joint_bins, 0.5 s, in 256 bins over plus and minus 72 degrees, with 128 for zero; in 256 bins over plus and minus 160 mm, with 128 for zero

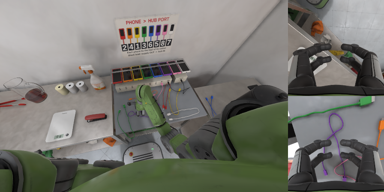R joints -21 -4 17 106 123 155 140, 402 -34 39, 0 16 -99, 100 -1 0, 19, tips 19 -18 131, 18 17 131, -18 18 131, -18 -18 131. L joints 75 -31 86 56 124 143 4, 175 555 103, 0 0 -100, -71 71 0, 21, tips 18 18 131, 18 -18 130, -18 -19 130, -18 19 131. Torso joints 708. Base. Camera 99 -12 740, 52 -11 -85, -20 -98 0

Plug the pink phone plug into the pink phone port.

147 145 135 100 116 131 97 39 128 128 128 128 128 128 128 128 128 128 128 128 128 128 128 128 128 128 128 41 128 128 128 128 128 128 128 128 128 128 128 128 128 128 128 128
